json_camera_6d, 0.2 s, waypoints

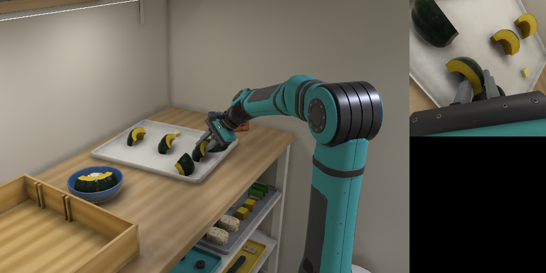R -9 35 1434, -66 62 42, -50 -78 37, 24. Base. Camera 668, 1 -91 -42
{"arm": {"position": [-0.009, 0.035, 1.434], "rotation": [-0.557, -0.031, -0.830, -0.505, -0.781, 0.369], "gripper": 0.024}, "base": [0.000, 0.000, 0.000]}

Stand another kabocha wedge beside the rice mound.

{"arm": {"position": [-0.023, 0.002, 1.418], "rotation": [-0.509, 0.052, -0.859, -0.548, -0.790, 0.277], "gripper": 0.021}, "base": [0.000, 0.000, 0.000]}
